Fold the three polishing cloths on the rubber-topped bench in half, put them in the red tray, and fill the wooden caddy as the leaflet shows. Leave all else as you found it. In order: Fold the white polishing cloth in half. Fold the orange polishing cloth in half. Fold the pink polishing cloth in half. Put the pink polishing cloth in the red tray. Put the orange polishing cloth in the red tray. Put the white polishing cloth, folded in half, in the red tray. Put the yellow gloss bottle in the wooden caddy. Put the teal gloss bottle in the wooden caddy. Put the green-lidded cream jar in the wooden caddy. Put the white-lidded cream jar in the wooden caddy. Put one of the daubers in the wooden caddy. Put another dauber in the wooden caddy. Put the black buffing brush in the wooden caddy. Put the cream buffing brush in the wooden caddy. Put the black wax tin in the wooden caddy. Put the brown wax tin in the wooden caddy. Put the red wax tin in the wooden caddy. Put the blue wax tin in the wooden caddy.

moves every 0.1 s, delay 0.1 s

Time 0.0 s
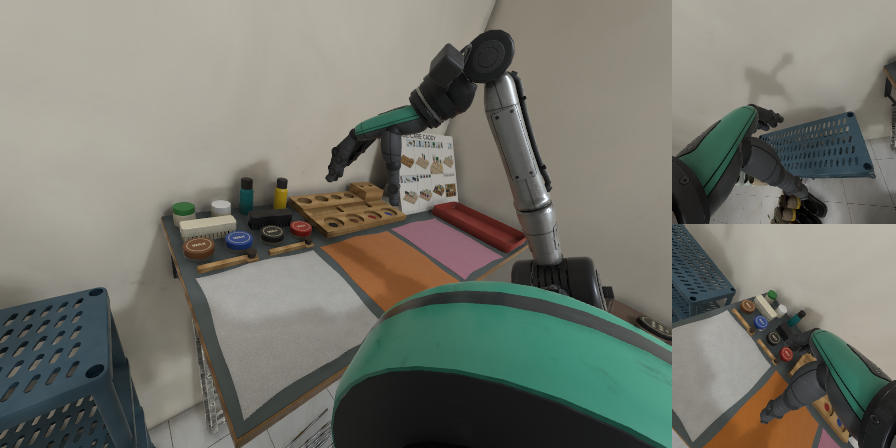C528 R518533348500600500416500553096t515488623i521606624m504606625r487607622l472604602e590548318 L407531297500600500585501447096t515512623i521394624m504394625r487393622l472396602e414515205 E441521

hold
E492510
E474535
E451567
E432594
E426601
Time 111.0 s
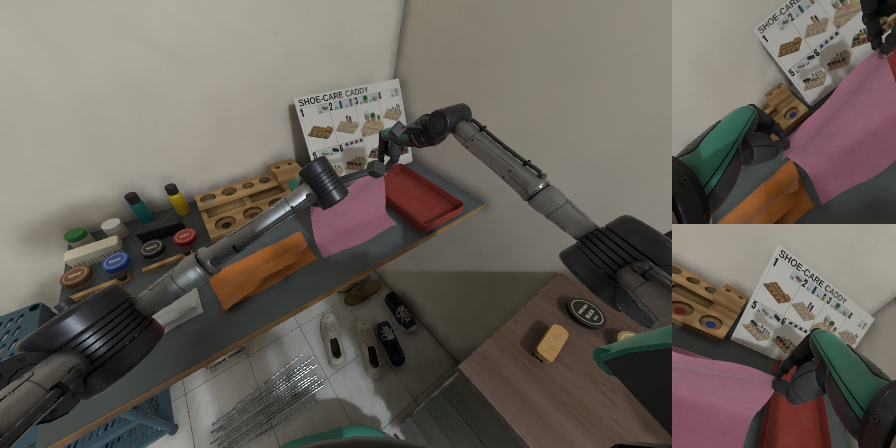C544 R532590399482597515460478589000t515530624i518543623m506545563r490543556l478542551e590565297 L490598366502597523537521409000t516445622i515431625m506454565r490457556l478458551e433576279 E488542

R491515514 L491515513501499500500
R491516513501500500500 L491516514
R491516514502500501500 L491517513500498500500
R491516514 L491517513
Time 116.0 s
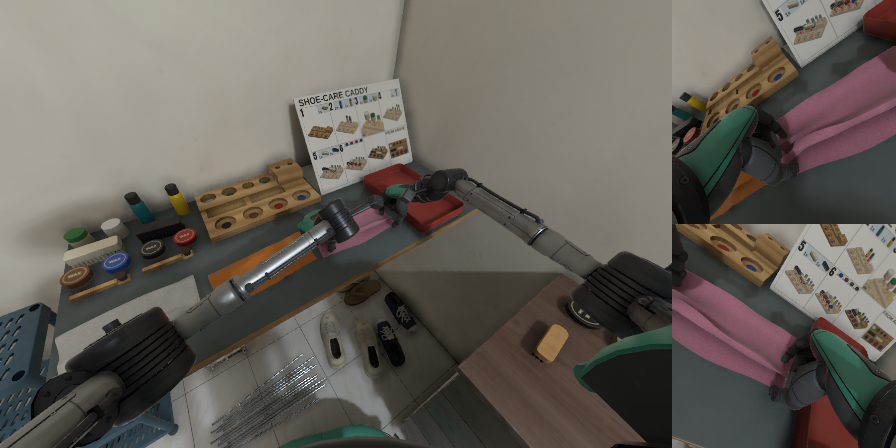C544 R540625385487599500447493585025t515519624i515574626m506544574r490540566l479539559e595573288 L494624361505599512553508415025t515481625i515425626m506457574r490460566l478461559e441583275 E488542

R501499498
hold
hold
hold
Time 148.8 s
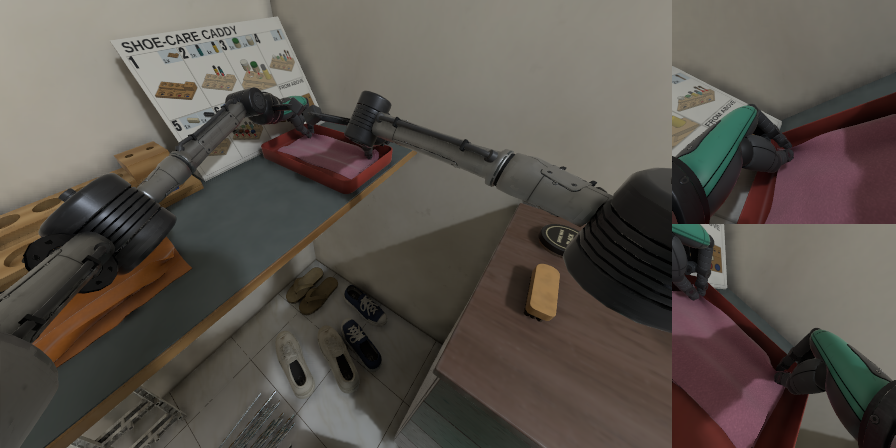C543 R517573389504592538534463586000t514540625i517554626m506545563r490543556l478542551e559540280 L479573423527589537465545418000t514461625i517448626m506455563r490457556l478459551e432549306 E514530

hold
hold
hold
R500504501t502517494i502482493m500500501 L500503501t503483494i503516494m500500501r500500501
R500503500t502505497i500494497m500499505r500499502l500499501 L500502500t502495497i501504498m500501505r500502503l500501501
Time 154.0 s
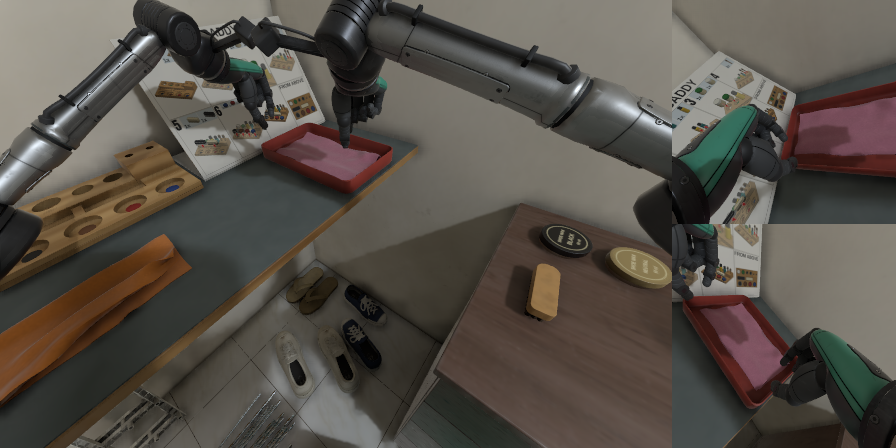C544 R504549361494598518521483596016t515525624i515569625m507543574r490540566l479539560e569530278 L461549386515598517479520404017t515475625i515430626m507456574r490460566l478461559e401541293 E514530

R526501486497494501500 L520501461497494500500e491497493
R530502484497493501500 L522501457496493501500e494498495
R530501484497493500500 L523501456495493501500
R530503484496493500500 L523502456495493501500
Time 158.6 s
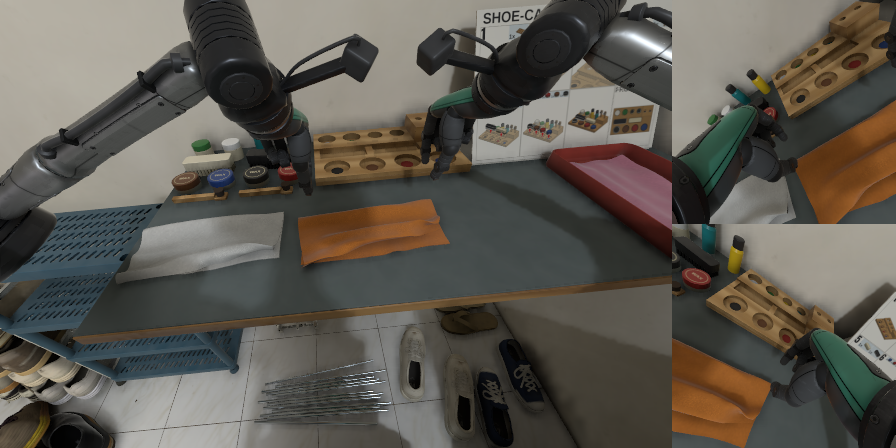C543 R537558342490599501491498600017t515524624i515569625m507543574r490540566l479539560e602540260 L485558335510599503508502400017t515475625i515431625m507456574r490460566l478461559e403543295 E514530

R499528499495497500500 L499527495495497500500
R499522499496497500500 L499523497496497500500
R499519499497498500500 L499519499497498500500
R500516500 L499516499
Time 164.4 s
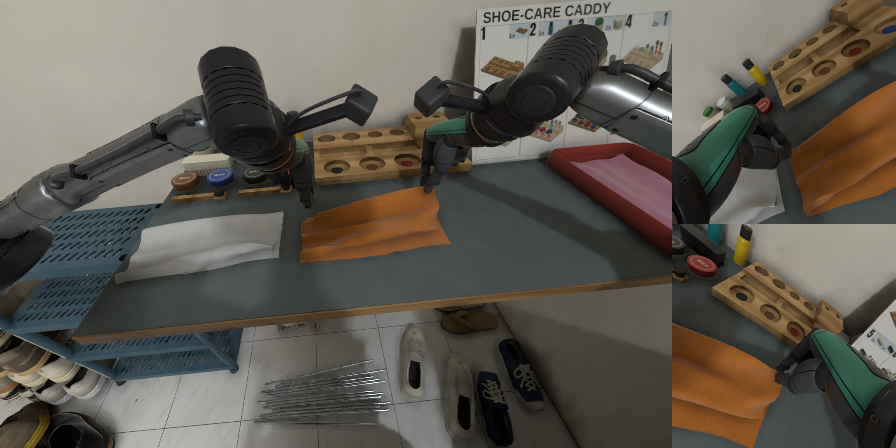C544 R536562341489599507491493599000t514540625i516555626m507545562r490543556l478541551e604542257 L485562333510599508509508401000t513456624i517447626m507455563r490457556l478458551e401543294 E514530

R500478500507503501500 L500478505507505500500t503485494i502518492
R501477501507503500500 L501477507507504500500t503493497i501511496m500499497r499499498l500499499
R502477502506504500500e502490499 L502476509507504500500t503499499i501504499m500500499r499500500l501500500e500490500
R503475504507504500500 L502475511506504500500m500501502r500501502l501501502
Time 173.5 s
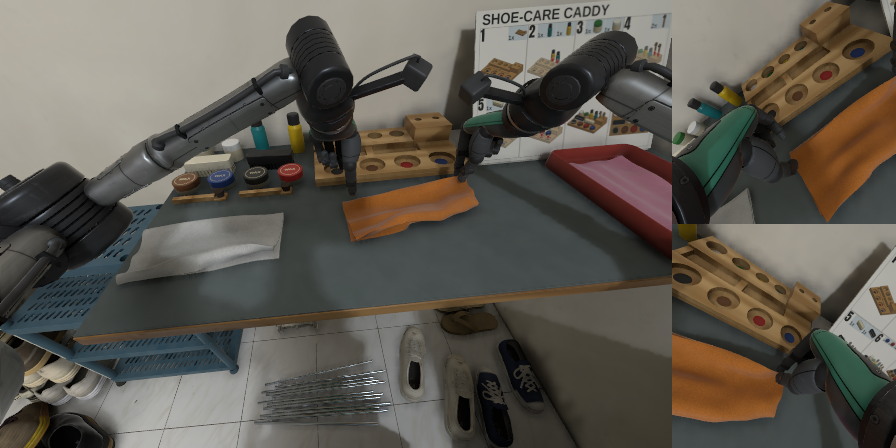C543 R556567352489599504500496600000t512541625i516554626m507545562r490543556l478541551e605544256 L503564346510599495501495400021t515478625i515429626m507456574r490460566l478461559e420544303 E514530

L502508500
L504514501
L504516501500499500500
L503516501
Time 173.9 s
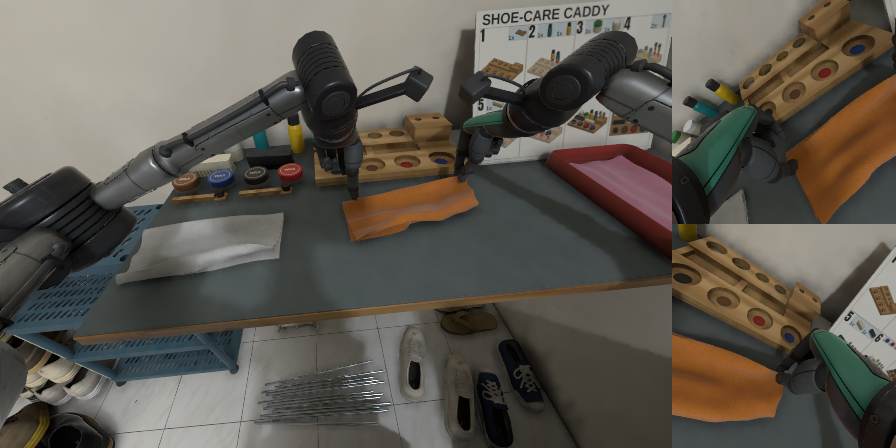C543 R556567352489599504500496600000t512541625i516554626m507545562r490543556l478541551e605544256 L504567346510599495502495400021t515478625i515429626m507456574r490460566l478461559e421545303 E514530

L502514500
L501513500
L500511500
L499509499
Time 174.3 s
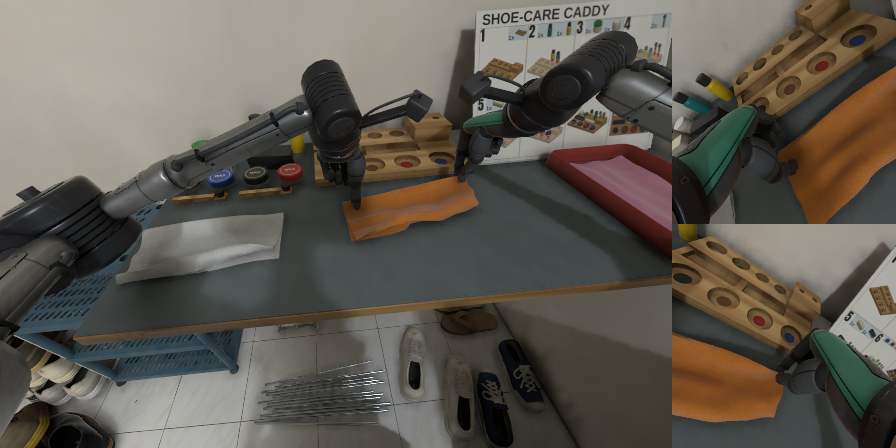C543 R556567352489599504500496600000t512541625i516554626m507545562r490543556l478541551e605544256 L505574346510599495503495400021t515478625i515429626m507456574r490460566l478461559e421548303 E514530

L500508499
L500506499
L500504500
hold
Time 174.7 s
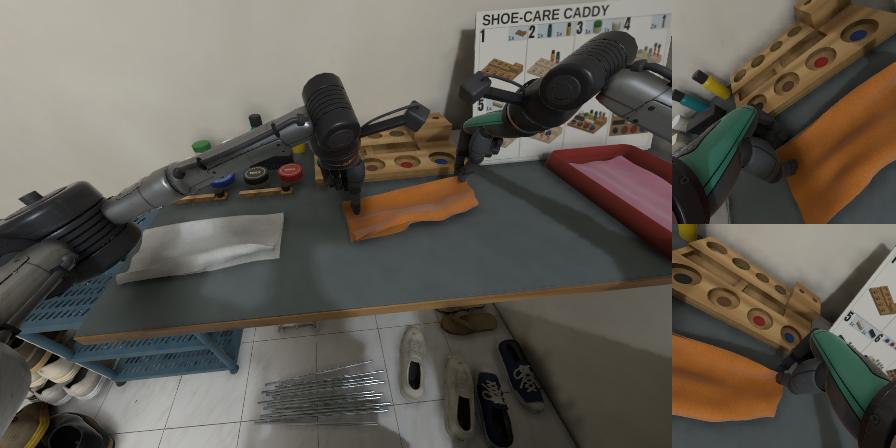C543 R556567352489599504500496600000t512541625i516554626m507545562r490543556l478541551e605544257 L505575347510599496503495400020t515478625i515429625m507456574r490460566l478461559e420549303 E514530

L500504500499500500500
hold
Li499499500
hold
Lt500494500i500504500
hold
Lt500494499
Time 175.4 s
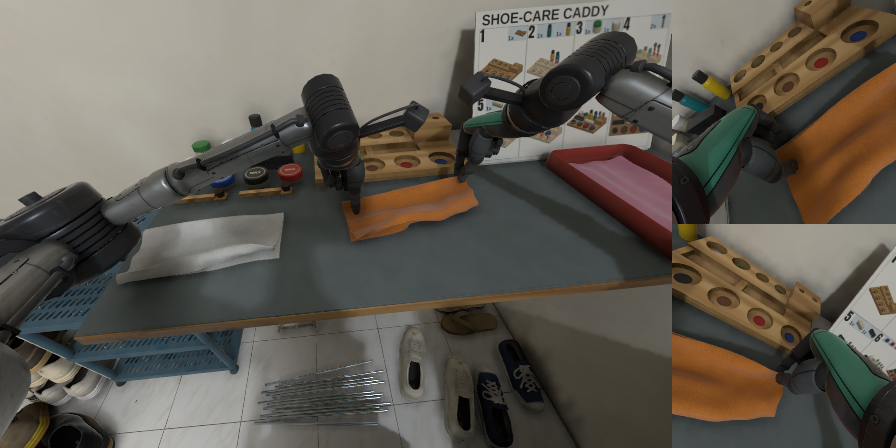C543 R556567352489599504500496600000t512541625i516554626m507545562r490543556l478541551e605544257 L505575347511599496503496400017t515475625i515430625m507456574r490460566l478461559e420549303 E514530

Lt500494500i500505500
Lt500495500i500506500
Lt500496500
L500504498t500495500i501507500
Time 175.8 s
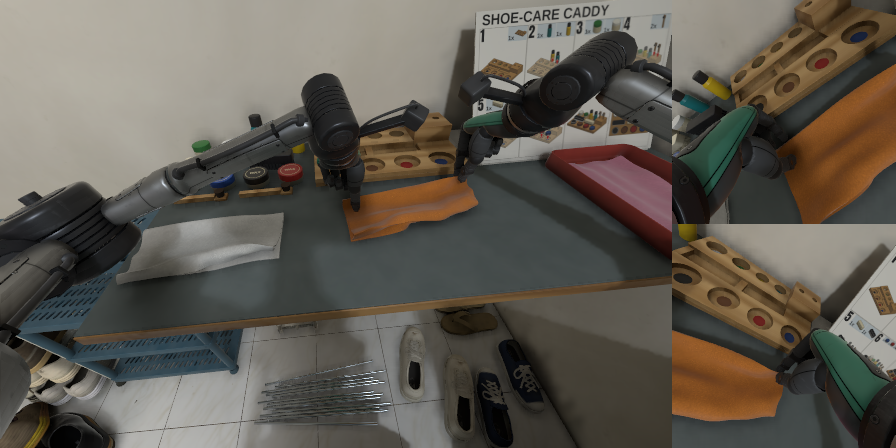C543 R556567352489599504500496600000t512541625i516554626m507545562r490543556l478541551e605544256 L505575347511599496503496400011t515469625i515432626m507456574r490460566l478461559e420549303 E514530

Lt500495499i501508499e499498501
Lt500495500i501509499
Lt500496500i501511499
Lt500497500
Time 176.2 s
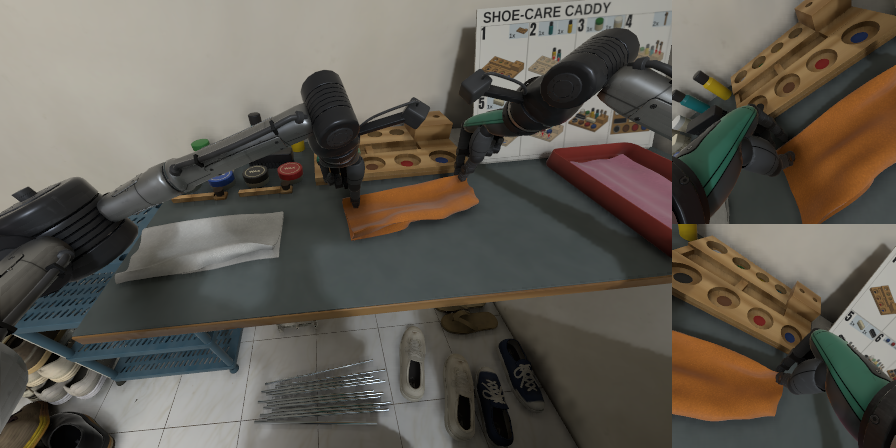C544 R556566352489599504500496600000t512541625i516554626m507545562r490543556l478541551e605543256 L505575347511599496503496400005t515464625i515433627m507456574r490460566l478461559e420548303 E514530

Lt500496500i501512499
Lt500496500i502513498
Lt500496500i502513498
Lt500495500i502514498
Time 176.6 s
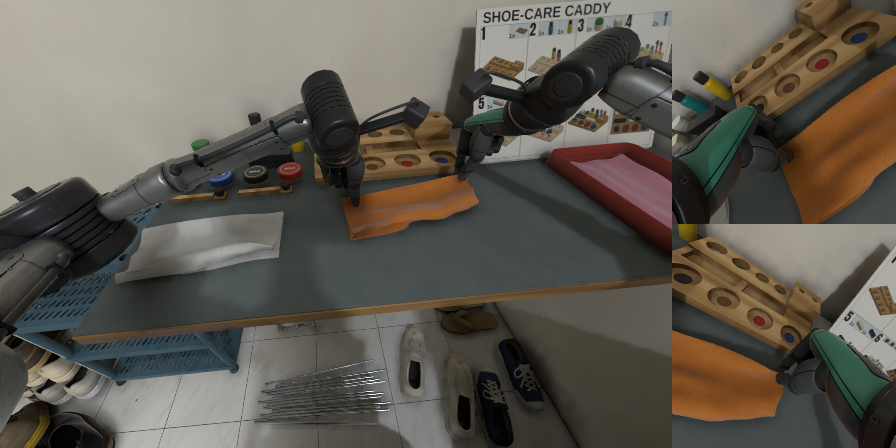C544 R556566352489599504500496600000t512541625i516554626m507545562r490543556l478541551e605543256 L505575347511599496503496400000t515460625i515438627m507456574r490460566l478461559e420548303 E514530

Lt500494500
Li502512497
Lt500496498
Lt501489496i503517495m500501498r500500499l501499499
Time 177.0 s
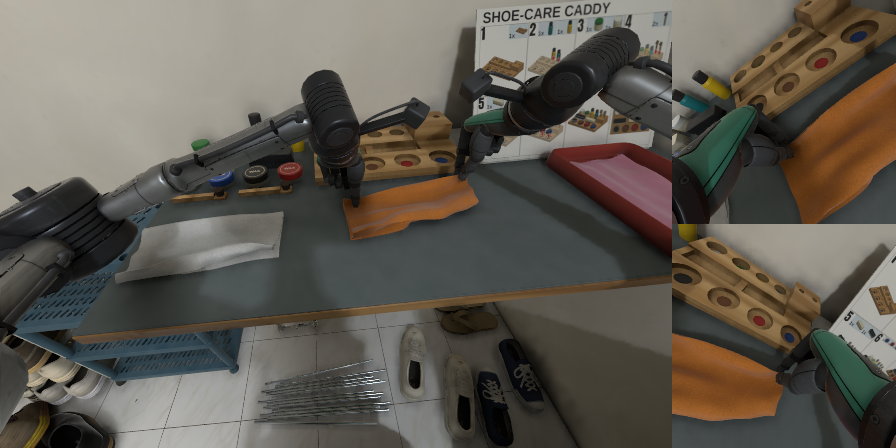C543 R556566352489599504500496600000t512541625i516554626m507545562r490543556l478541551e605543256 L505575347511599496503495400000t515459626i516443627m507456574r490460566l478461559e420548303 E514530

Lt501483493i503523492m500500497r500500497l501499497
Lt501480492i503524491m500500497
Lm500500497r500500497
Lt500480492m500500497r500500497l500500498
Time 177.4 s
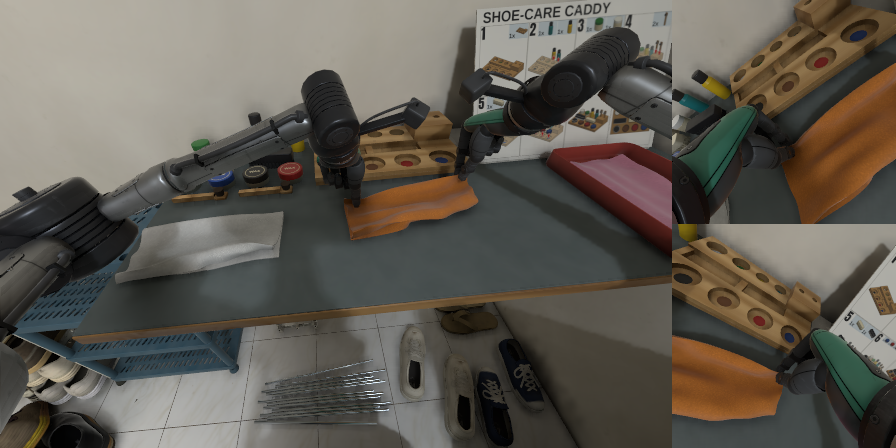C544 R556566352489599504500496600000t512541625i516554626m507545562r490543556l478541551e605543256 L505575346511599495503495400000t516459625i519446626m507456571r490460563l479460556e420548303 E514530

Lm500500497l500500498
Li502522491m500500497r500500497l500499498
R500499500 L499502499500500500500m500500497r500500497l500499498
L499500499501500500500m500500497l500499498
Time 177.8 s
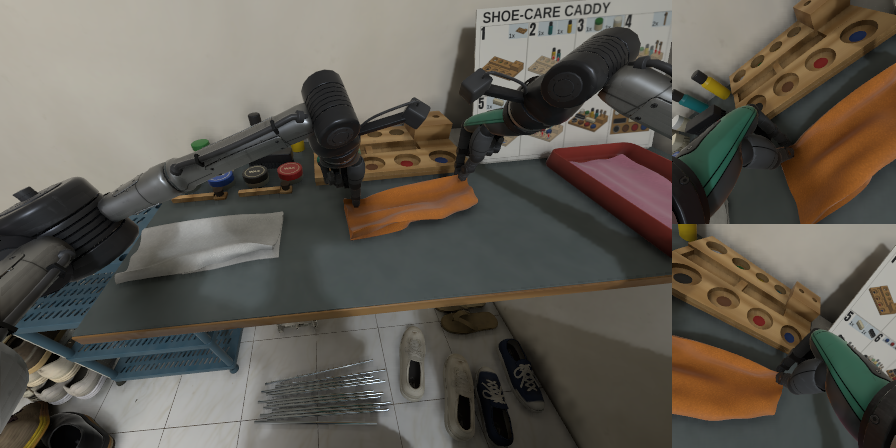C544 R555566352489599504500496600000t512541625i516554626m507545562r490543556l478541551e605543256 L505575346511599495503495400000t514459625i516446626m507456567r490460559l479460554e420548303 E514530

R500497500 L499496499m500500497r500499497l500499498
R500496499 L499492499502501501500l500499498
R501495498501500500500 L500489499503501501500m500499498
R501495497 L501488499503501500500r500499499
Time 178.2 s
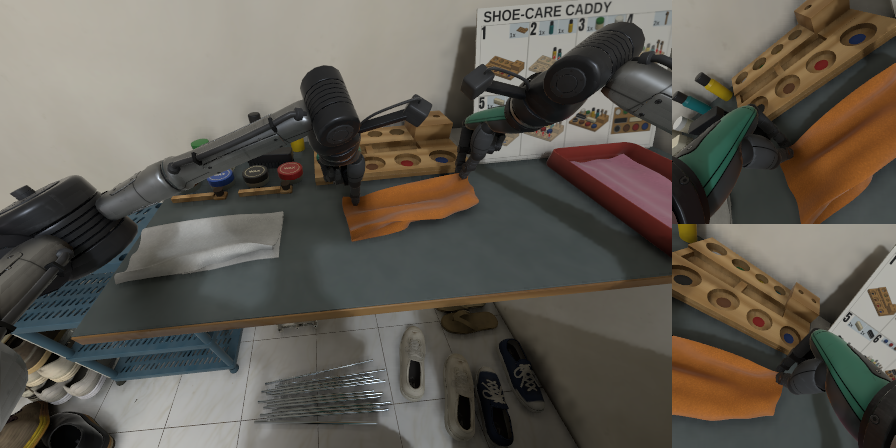C544 R556565352489599504500496600000t512541625i516554626m507545562r490543556l478541551e605543256 L505572346510599498502498400000t515459625i516446626m507456564r490459557l478458551e420547303 E514530

R501495497501500500500 L501487498503501500500
R500495497501500500500 L500487498503501500500r499498499
R500495497502500500500 L500487499503501500500
R500494496 L500486499504501500500
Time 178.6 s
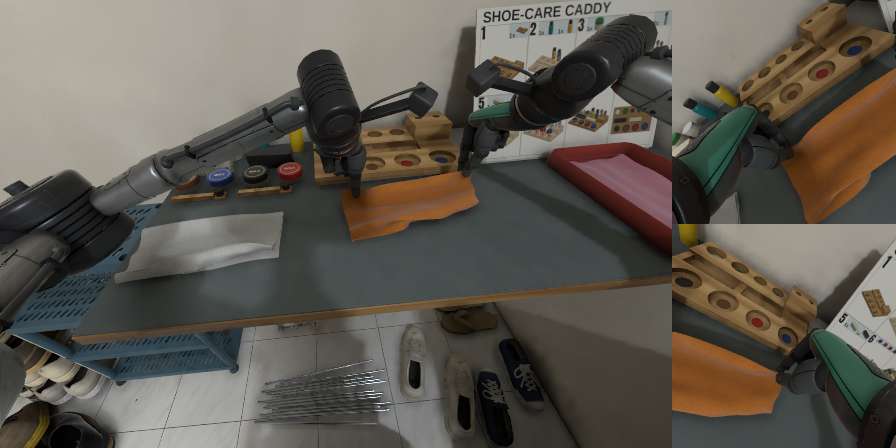C544 R556563351490599506501494600000t512541625i516554626m507545562r490543556l478541551e606543255 L505567346510599502501502400000t515459625i516446626m507455563r490457556l478458551e420546303 E514530

R501493495502500500500e504494496 L500485498504501500500
R501493495 L500485497504500500500
R501494496 L500487498503500500500
R500496497501500500500 L500491498503501500500
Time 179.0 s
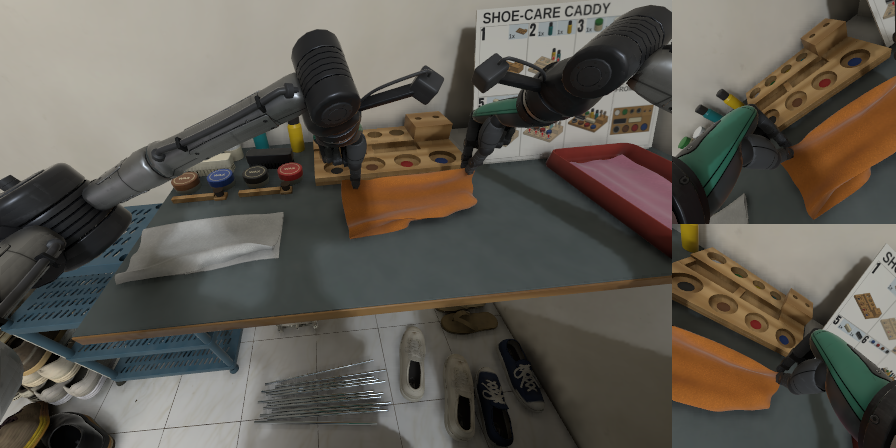C543 R556561349490599508501492600000t512541625i516554626m507545562r490543556l478541551e608541254 L505562345511599507500507400000t515459625i516446626m507455563r490457556l478458551e420544303 E514530

L500495500
R500499499
hold
hold
hold
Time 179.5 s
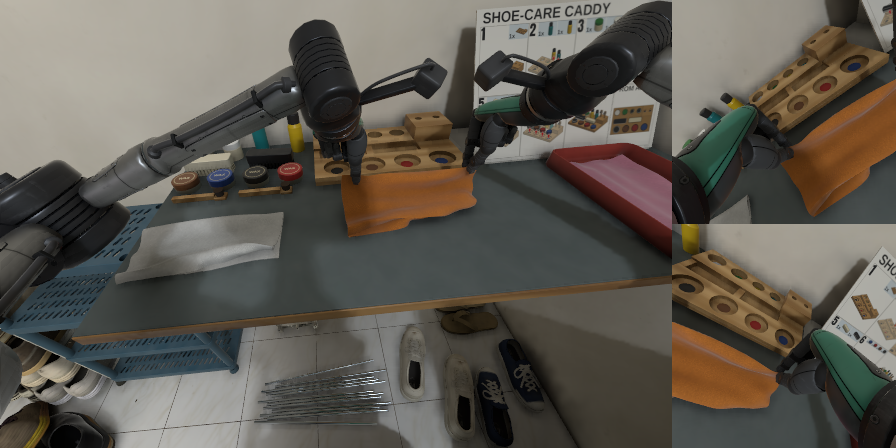C544 R556560349490599509501491600000t512541625i516554626m507545562r490543556l478541551e608541253 L505561345511599509499509400000t515459625i516446626m507455563r490457556l478458551e420543303 E514530

hold
R499496499501500500500 L499496500501500500500
R499492499502500500500 L498492501502501500500
R498486498504501500500 L497486502504501500500
R497483498505502500500 L496483502505502500500
R496481498506502500500 L496481503506502500500
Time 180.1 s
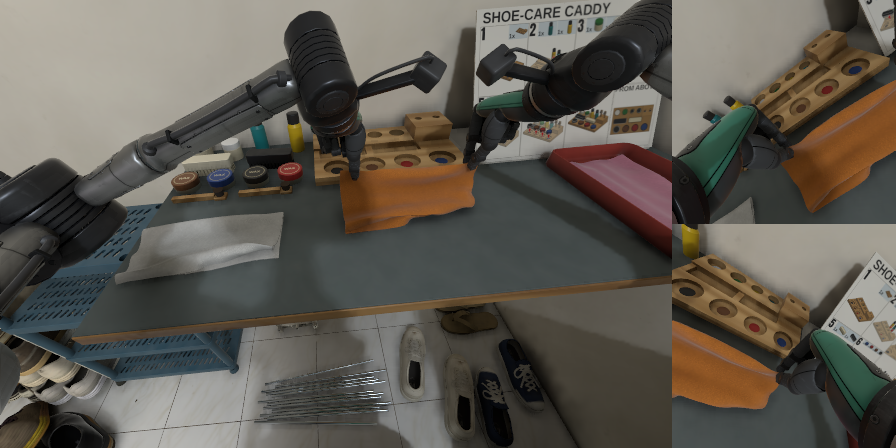C544 R556557348490599513501487599000t512541625i516554626m507545562r490543556l478541551e609540252 L504557346511599512498512401000t515459625i516446626m507455563r490457556l478458551e419542303 E514530

R495482498506501500500 L495482503506503500500e493491498
R495483498505502500500 L495482504505503500500
R494483497505502500500 L494483505505503499500
R493482498504503500500 L494483506505504499500
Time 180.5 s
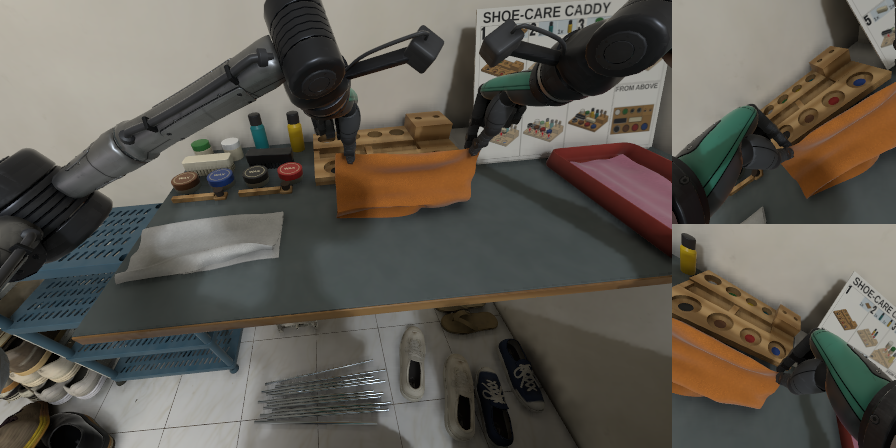C544 R554549348490597520504480598000t512541625i516554626m507545562r490543556l478541551e609539252 L503550348511598519494520402000t515459625i516447626m507455563r490457556l478458551e416539302 E514530

R492484497504503500500 L493484506504504499500
R491484498504504499500 L491484507504504500500
R491484498504504499500 L491485507504505500500
R490485498504504499500 L490485508504505499500
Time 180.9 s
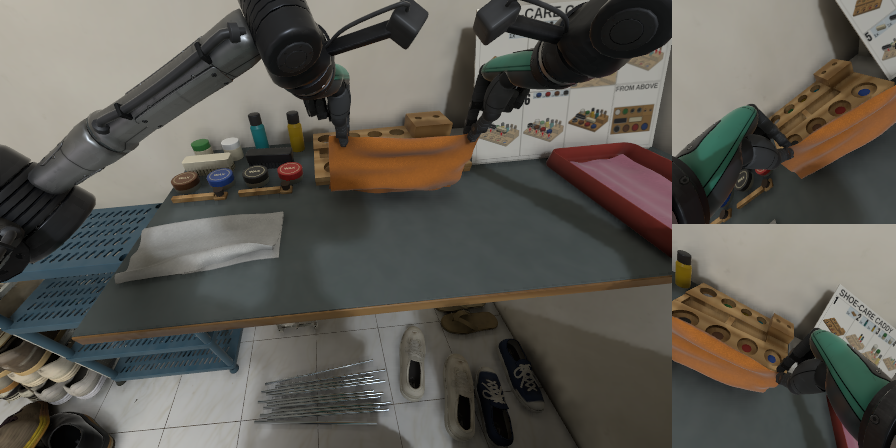C544 R551543347492596527509474596000t512541625i516554626m507545562r490543556l478541551e608537254 L500543351513596524489526404000t515459625i516447626m507455563r490457556l478458551e412538301 E514530

R489486497504503500500 L491486508503504499500
R491488497503503500500 L492488507503503499500
R494491498502502500500 L494491505503503500500
R496496499 L496495503
